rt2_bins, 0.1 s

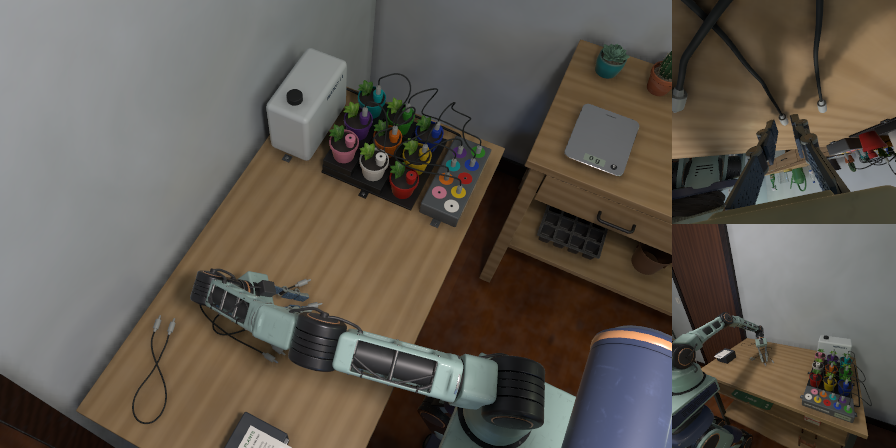R 529 -94 36, -54 -47 -70, 65 -76 0, 24. Base. Camera 179 416 1511, 22 -44 -87, -89 -46 0

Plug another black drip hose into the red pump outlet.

0 126 126 125 128 128 128 210 128 128 128
